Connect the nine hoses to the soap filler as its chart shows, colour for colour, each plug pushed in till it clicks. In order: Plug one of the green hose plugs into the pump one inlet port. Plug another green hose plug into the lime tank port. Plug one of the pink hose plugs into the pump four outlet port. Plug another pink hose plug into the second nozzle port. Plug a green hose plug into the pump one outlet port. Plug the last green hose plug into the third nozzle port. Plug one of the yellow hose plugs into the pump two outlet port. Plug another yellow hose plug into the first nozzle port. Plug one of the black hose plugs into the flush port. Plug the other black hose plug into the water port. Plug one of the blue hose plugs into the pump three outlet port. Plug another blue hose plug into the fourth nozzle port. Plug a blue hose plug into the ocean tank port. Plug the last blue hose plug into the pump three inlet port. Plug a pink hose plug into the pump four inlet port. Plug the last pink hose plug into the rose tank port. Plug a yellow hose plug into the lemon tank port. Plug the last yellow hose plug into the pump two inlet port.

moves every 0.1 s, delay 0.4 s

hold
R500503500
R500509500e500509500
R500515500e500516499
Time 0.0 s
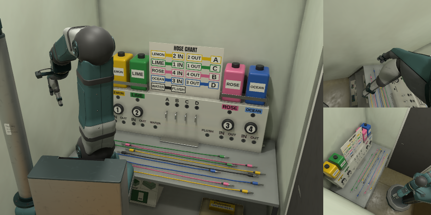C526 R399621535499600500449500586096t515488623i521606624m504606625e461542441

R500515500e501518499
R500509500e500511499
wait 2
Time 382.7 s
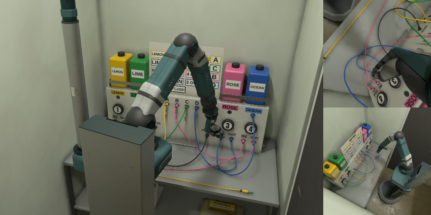C526 R574702594574567495446563555000t515540623i517552624m506544572e524570552

R437522518511514511500
R437521516510515513500
R437519513508516514500
R436517509507518516500
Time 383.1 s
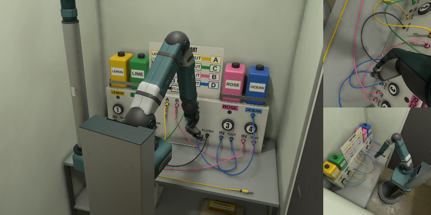C526 R550710600564576491455547576000t515538624i516556626m506544574e516572559

R435516505506519517500
R435515501505520518500
R436517499505520518500
R439519499506518517500
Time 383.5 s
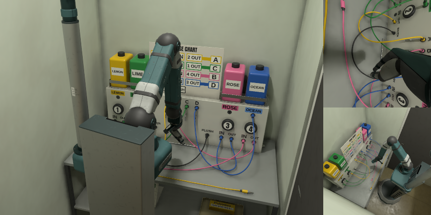C526 R525718604546588488467530590000t515538624i516556626m506544574e507576568

R444521499506516516500
R448521500506514515500
R454522500507512514500
R459522500507511513500
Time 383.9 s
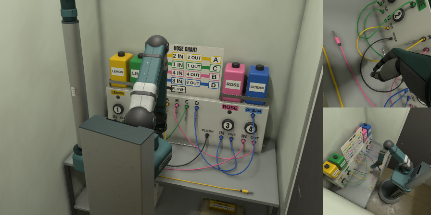C526 R500725603520597485487517598000t515538624i516556626m506544574e495581575

R465522500506509512500
R471522500506508511500
R477521500506507509500
R482520500505506508500
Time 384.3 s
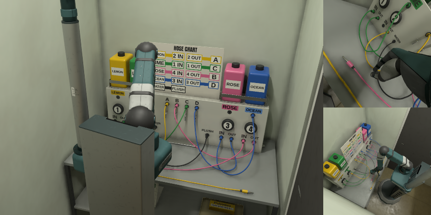C526 R481734603498600492503508600000t515538624i516556626m506544574e485591583

R487518500504505507500
R492515499503504505500
R497509500502503503500
R499504500
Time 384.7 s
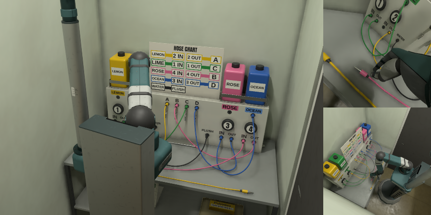C526 R470743603485599500513502599000t515538624i516556626m506544574e478604588

hold
hold
R500500499t500494500i499506500
R500500499500499499500t500487500i499512500
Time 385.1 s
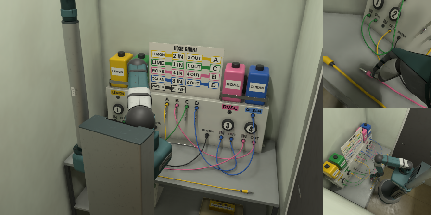C526 R468747603480598504517500599000t515538624i516556626m506544574e476610589

R500501498
R500502499500499499500
R500505499500499499500t500497500
R500508500500498499500
R500509500
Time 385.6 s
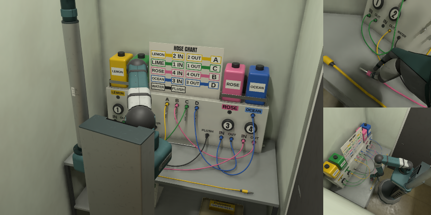C526 R468747603480598503516500599009t515530624i516564626m506544574e476610589

R500509500
R501510499
R501509500
R500506500500500500500
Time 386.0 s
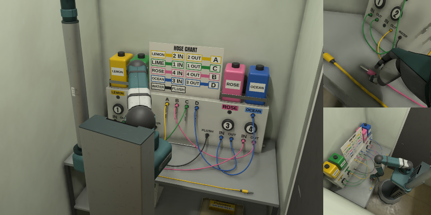C526 R468750602481598503514500599016t515525624i516568626m506544574e476613590

R500502500
hold
hold
Rt500505500i500495500
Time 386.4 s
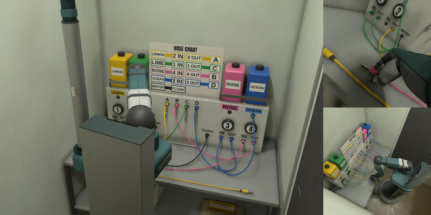C526 R468753602482598503514500599016t515525624i516568626m506544574e476616591

hold
Ri500494500
Rt500506500i500494500
Ri500494500
Rt500506500i501493500
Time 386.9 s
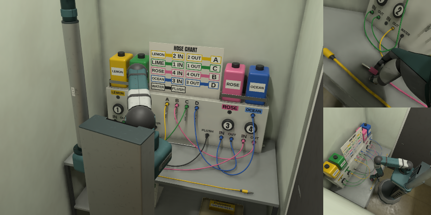C526 R468753602482598503514500599013t515526624i516565626m506544574e476616591

Rt500507500i501493500
Rt500508499i501493499
Rt500506499i500496499
Rt500509497i501493497m500500499
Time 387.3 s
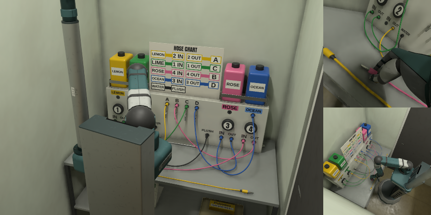C526 R468753602482598503514500599008t515528625i516558626m506544574e476616591

Rt501514496i502490496m500500497
Rt501515496i502489496
Rm500500497
Rm500500497
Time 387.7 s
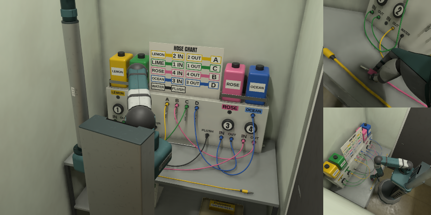C526 R468753602482598503514500599006t515529626i516556626m506544574e476616591

Rm500500497
Rm500500497
R501502502501502501500
R501502503501505504500m500500497
R502502504501507505500
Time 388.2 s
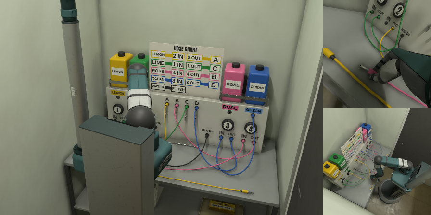C526 R468753602482598503514500599005t515529625i516555626m506544570e476616591

R502503505502508506500
R503503506503510508500m500500497
R504503507504513510500
R505503507504514511500
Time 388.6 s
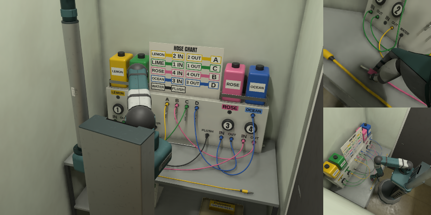C526 R468753603479598504519500598005t515529625i516555626m506544566e476616591

R505504507505515512500
R506504508506514512500
R506504508507513511500
R507504507507512510500
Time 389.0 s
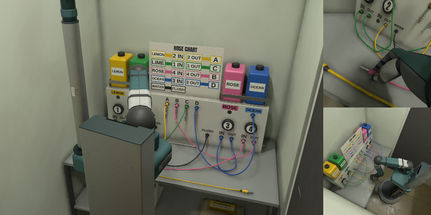C526 R469753605469594511534500594005t515530625i516555626m507544563e478619591

R507504506508512510500
R506504505507509508500
R504503503504505504500
hold
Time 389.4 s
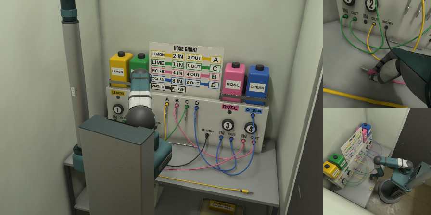C526 R470753608457587524551501586005t516530625i516555626m507544563e480624592

hold
hold
hold
R501502501500500500500
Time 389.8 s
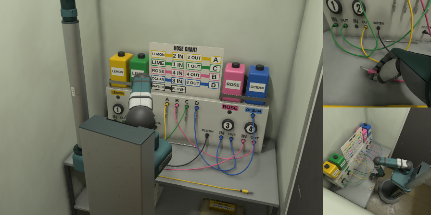C526 R471753610452581535559500581005t517530625i516555626m507544563e481628592

hold
hold
hold
hold
hold
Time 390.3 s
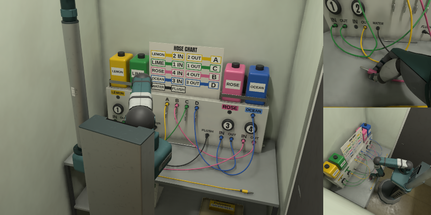C526 R471753610452581535559500581005t517530625i516555626m507544563e481628592

Rt498514496i502489496m500501499
R501502500
hold
hold
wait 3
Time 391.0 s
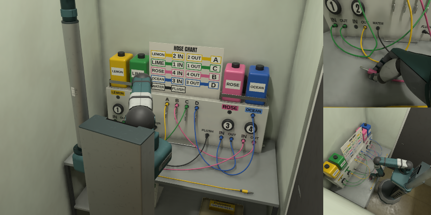C526 R471753610452581535559500581006t517530625i517555626m507545562e481628592

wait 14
R502493499t497517495i502486495m500500501
R503484499500500499500t498525491i503478490
R511475503499500496500t501529489i504474487
R519471507498501495500t503521493i502479491
R529467512498504495500t505517495i501483493m500500499
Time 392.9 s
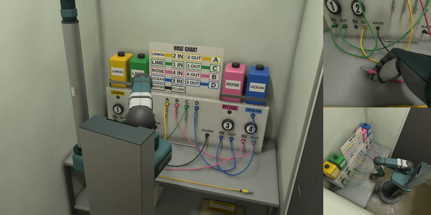C526 R472753610452581535559500581005t515530625i517556626m507545562e481627592

R535465513497507497500t507513497i500487495
R539464512497509499500
R541464510497511501500t507514496
R543464509497513502500t504515496
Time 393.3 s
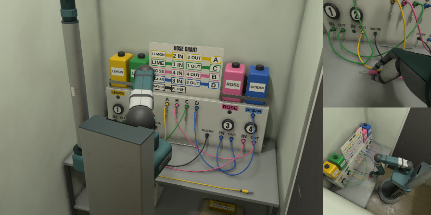C526 R479741612458584534561499579003t510532624i520555626m507545563e487614591

R545465507497514503500t503516495i501486494
R546466504496514504500
R546467503496515505500t502519494i502483493
R547466502497516506500t503521493i504480492
